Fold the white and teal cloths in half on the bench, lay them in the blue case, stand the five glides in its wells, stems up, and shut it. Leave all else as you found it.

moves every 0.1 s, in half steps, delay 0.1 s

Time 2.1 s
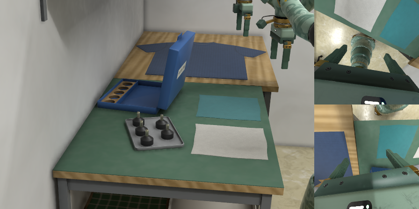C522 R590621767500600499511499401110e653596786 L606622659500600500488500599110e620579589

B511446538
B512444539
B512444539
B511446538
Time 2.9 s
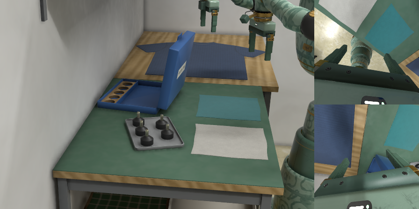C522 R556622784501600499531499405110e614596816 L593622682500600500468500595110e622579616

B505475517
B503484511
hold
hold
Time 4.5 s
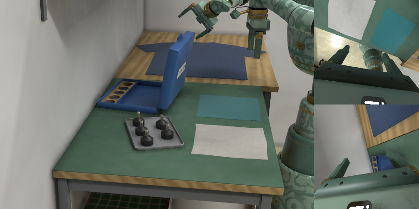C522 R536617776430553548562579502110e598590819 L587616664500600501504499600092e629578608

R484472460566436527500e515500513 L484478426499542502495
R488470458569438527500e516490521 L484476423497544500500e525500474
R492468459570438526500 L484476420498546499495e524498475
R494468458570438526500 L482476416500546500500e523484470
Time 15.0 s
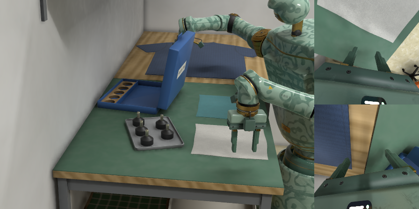C522 R522673794481598506533513407104e592626833 L570674590501600500600499507053e638634571

R427500459483454499500
R426498448479452500500
R421494441476452503500
R418490438474452506500
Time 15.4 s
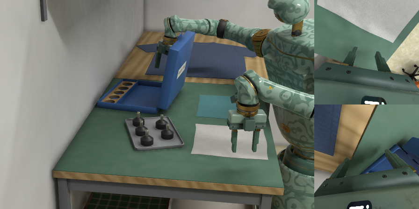C522 R508673786483598489560501420104e582631829 L570674590501600500600499507053e638634571

R418488438474454509500
R415486443475454510500e430520443
R411486450478456513500
R405486461484458515500
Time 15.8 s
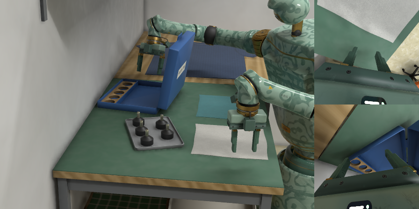C522 R491671774486593466583493445104e567637819 L570674590501600500600499507053e638635571

R407490473489462517500
R424494485494470516500
R444498492500478513500
R470498498
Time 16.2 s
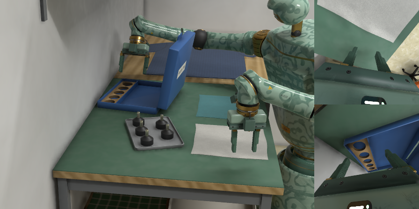C522 R473670769488589456596499470104e550637798 L570674590501600500600499507053e638635571

R490498499502498504500
hold
hold
hold
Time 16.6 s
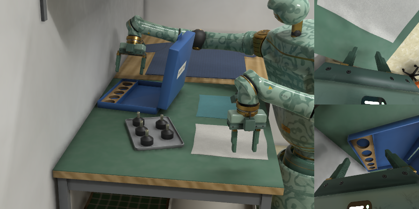C522 R471670769487589457596500472104e550636796 L570674590501600500600499507053e638635571

hold
R493522496500498500500
R487546491
R488552490
R493542496
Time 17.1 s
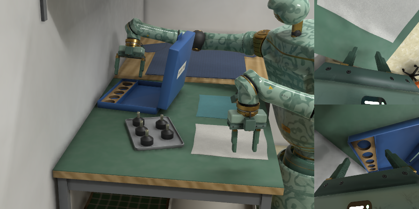C522 R469676767488589457596500473104e548639793 L570674590501600500600499507053e638635571

R498534499 L503496500500500503500
R500530500
R500520500
L502500501
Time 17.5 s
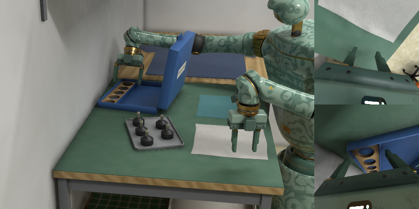C522 R469683767487589457596500472104e548641792 L570674590499600500600501507053e639635571

hold
R502496501500500500460
R502498501500500500460
R503498500500500500460
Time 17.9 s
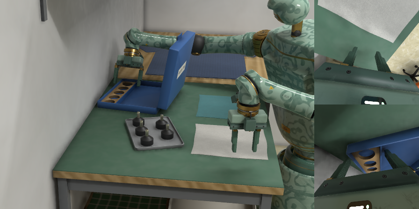C522 R469684767487589457596500472086e548641792 L570674590499600500600501507053e639635571

R502498501500500500490
R504498501500500500490
R513498503500506500490
R525498505500512500500
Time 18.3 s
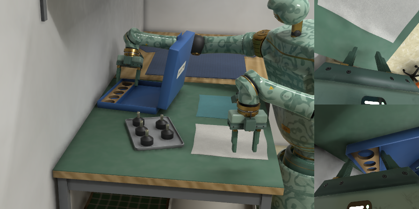C522 R469684767487589457596500473078e548641792 L570674590500600500600500507053e639635571

R535498506500516500500
R537498506500520500500
R543498505500524500500
R549498507500526500500
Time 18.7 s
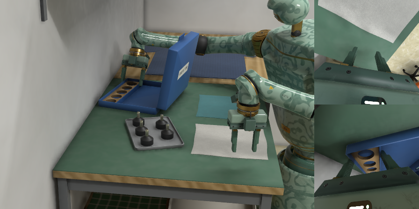C522 R476684769483589458593500463078e558645807 L570674590500600500600500507053e639635571

R553498508500530500500
R556498508500532500500
R560498507500534500500
R559498505500534500500
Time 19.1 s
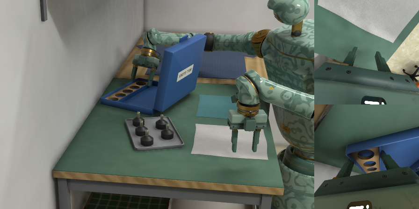C522 R485684770476589461586501448078e567643817 L571674590500600500600500507053e639635571

R556498503501536498500
R552498500500536497500
R549498497498536499500
R548498496498534499500
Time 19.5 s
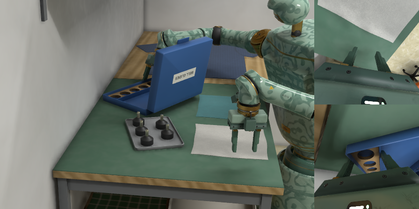C522 R499684770467589469570501428078e579636827 L571674590500600500600500507053e639635571

R542498494498534499500
R539498491498534499500
R535498490498536499500
R533498489498536499500
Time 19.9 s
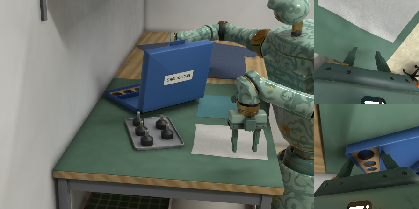C522 R507684768460589477552501415078e584632830 L571674590500600500600500507053e639635571

R532498488498536499500
R530498483498534499500
R530500481498534499500
R528500479500536500500
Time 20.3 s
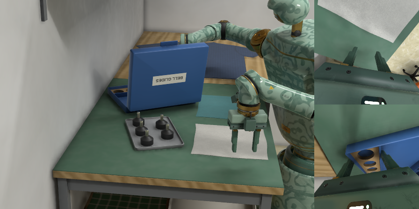C522 R513684765457589485534501406078e583633830 L571674590499600500600500507053e639635571

R527500478500536500500
R524500478500536500500
R519500477500534500500
R519500477500534500500e464522475
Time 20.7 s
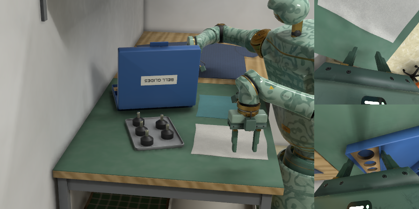C522 R519684761455589495512501401078e579636827 L571674590499600500600500507053e639635571

R517500477499530502500e465516473
R513500482499526502519
R506500490497518500500
R502500494
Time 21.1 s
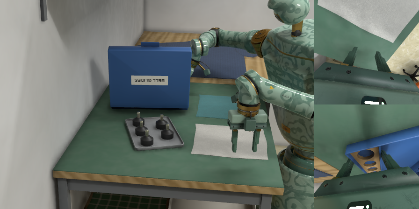C522 R523684756454589504493501400093e573640822 L571674590499600500600500507053e639635571

R501500498500504500500
R503494500
R502472501500498500500
R500448503
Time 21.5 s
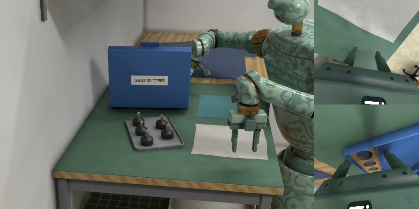C522 R523683755454589505489500401097e571641821 L570674590499600500600500507053e639635571

R499434502500496500500
R499438502
R500460500
R502484501500498500500
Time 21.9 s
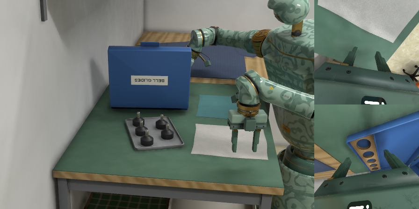C522 R523671756454589504491500400097e570637821 L571674590499600500600500507053e639635571

hold
hold
R512502473500488497496 L504498501500498500500
R524502444499474492489 L507498501
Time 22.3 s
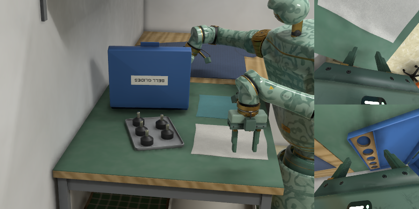C522 R523670756454589504492500400097e571637821 L571674590499600500600500507053e639635571

R536502415501462490500 L510498501500498500500
R543502400502454488493 L510500501500498500500
R548502391503450487500 L509500502500498500500
R548504391502450486489 L509500502500498500500
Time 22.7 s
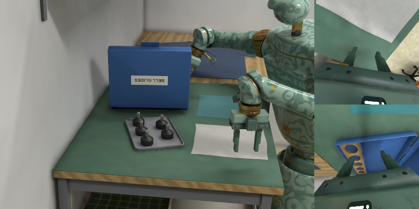C522 R531671737462592492521501402079e559640809 L572674590499600500600500509053e641635571

R546504390503450487500 L510498501500498500500
R548502391505450488489 L510498501500496500500
R548502391508450488500e452512396 L510498501
R548504391508450488495e460514390 L509498502500498500500
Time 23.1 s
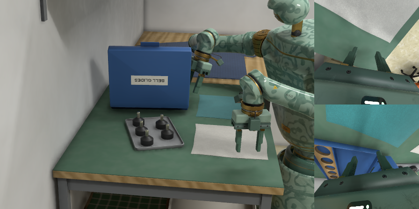C522 R539671717473595485551501414057e550642795 L574674590500600500599500511053e642634570

R547502393506450490500e468512386 L509498502
R547502395508450491500e477508386 L510500503500498500500
R547502395508450491500e486506383 L512498502
R547502395509450492500e496506378 L510498501500498500500
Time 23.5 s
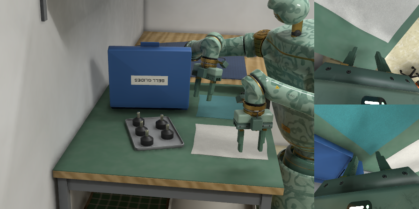C522 R549672695486598484578501438052e543644771 L575674591500600500599500512053e643634570

R547502395510452495500e506506379 L509498502500498500500
R545504394510452495500e516504377 L509500502500496500500
R544502396511452496500e526500380 L510498501
R544502399511452496500 L510498501
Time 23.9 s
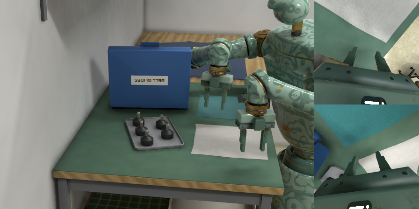C522 R559673673496599489595500469052e543644745 L577674591500600500599500514053e645634570

R543502403510454498500e540484392 L509498502500498500500
R539502407508458499500e545482401 L510498503
R533502421507464501500e543478419 L509498502500498500500
R526500438504470501500e539482436 L510498501500498500500
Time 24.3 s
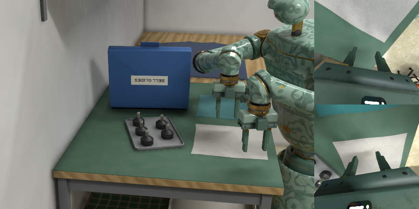C522 R568673653501600498600499502052e551641722 L579674591500600500599500515053e647634569

R514500465502482501500e523490464
R503500487
hold
hold
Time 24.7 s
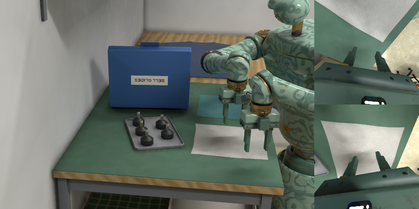C522 R572674644500600501599500516052e557638713 L580674591500600500599500516053e648634569

hold
hold
R499498502
L502498501
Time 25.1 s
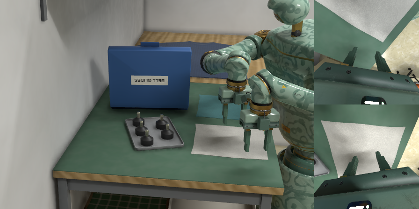C522 R572674644500600500599500516052e557638713 L580674591500600500599500516053e648633569

hold
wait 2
B499501496
B496507483
R502498501 B491515466
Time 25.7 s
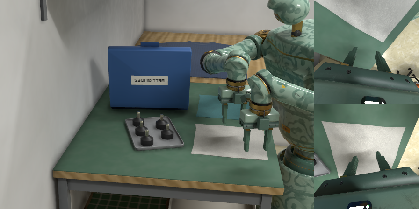C522 R571674645500600500599500515052e557638714 L580673592500600500599500515053e647633569

B487523450
B485528439
B485530434
B485529436
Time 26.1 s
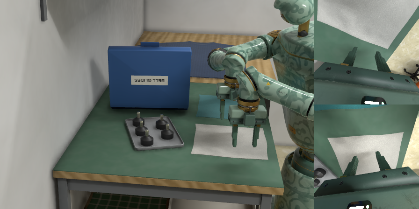C522 R570674655500600500600500497052e568638725 L569673601500600500600500498053e631633567

B486525444
B489519457
L502498501 B494511475
hold
